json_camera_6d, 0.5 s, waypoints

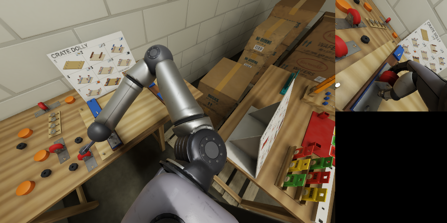R -292 103 554, 0 54 84, -63 -65 42, 47, tips 12 9 105, 20 69 106, 5 68 106, -9 34 56. Base. Head -54 57. Camera 594, 0 -54 -84
{"arm": {"position": [-0.292, 0.103, 0.554], "rotation": [-0.778, 0.526, -0.344, -0.628, -0.655, 0.420], "gripper": 0.047, "thumb": [0.012, 0.009, 0.105], "index": [0.020, 0.069, 0.106], "middle": [0.005, 0.068, 0.106], "ring": [-0.009, 0.034, 0.056]}, "base": [0.000, 0.000, 0.000], "head": [-0.948, 0.999]}

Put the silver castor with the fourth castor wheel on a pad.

{"arm": {"position": [-0.294, 0.090, 0.531], "rotation": [-0.778, 0.532, -0.334, -0.628, -0.655, 0.420], "gripper": 0.046, "thumb": [0.012, 0.010, 0.105], "index": [0.020, 0.069, 0.106], "middle": [0.005, 0.068, 0.105], "ring": [-0.009, 0.034, 0.056]}, "base": [0.000, 0.000, 0.000], "head": [-0.946, 0.999]}
